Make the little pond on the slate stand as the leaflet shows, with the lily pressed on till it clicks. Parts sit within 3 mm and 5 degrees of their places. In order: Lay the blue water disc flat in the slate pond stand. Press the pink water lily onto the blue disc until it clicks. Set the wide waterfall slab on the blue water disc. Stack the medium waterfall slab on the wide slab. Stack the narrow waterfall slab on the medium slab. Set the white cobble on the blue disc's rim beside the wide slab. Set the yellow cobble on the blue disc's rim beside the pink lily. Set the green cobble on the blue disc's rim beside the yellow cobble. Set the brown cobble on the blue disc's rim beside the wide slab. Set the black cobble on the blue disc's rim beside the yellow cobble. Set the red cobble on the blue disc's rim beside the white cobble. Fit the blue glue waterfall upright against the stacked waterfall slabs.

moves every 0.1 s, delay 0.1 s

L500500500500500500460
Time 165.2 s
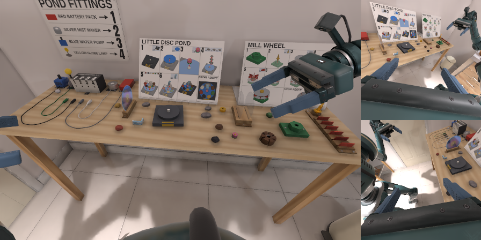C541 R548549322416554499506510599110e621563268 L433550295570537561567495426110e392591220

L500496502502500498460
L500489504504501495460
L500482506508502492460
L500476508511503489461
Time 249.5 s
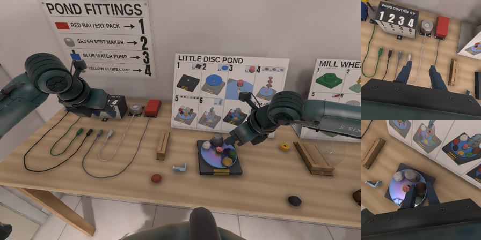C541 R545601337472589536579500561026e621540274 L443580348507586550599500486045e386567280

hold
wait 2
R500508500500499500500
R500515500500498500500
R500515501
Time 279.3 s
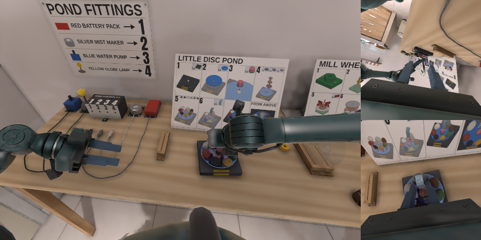C541 R536599334501582558600500499027e608540287 L461590314590543511483510598040e379578241

R510462488500500500533
R524471484
R538487479e535493463
R544495477e537499455
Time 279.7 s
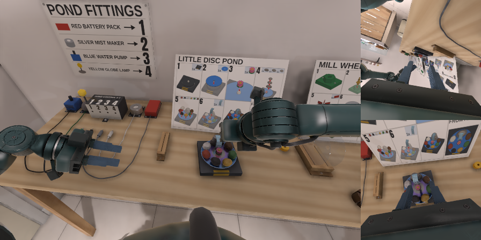C541 R543586327501581558600500499047e614533281 L461590314590543511483510598040e379578241

R542497477e534503452
R533497482e526502458
R523499488
R511500494
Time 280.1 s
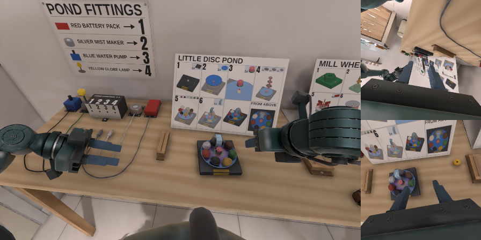C541 R559584318500581558600500499060e629532262 L461589314590543511483510598040e379578241

hold
hold
hold
hold
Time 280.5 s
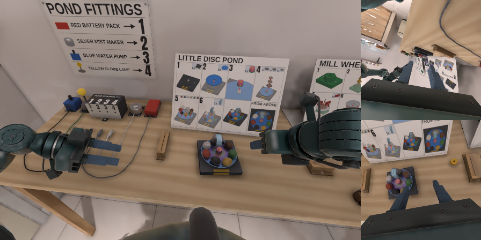C541 R561584317501582558600500499060e631533257 L461589314590543511483510598040e379578241

hold
hold
hold
hold
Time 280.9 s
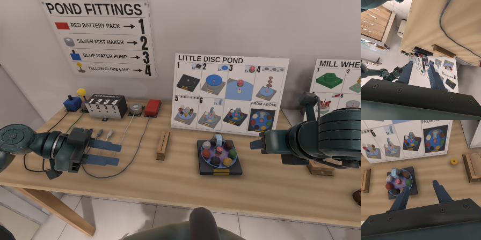C541 R561584317501582558600500499060e631533258 L461589314590543511483510598040e379578241

hold
hold
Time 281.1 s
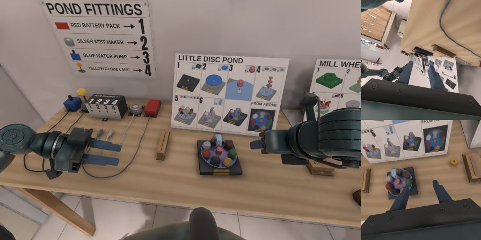C541 R561584317501582558600500499060e631533258 L461589314590543511483510598040e379578241

hold
hold
hold
hold
hold
hold
R501500500
hold
R500500500
done
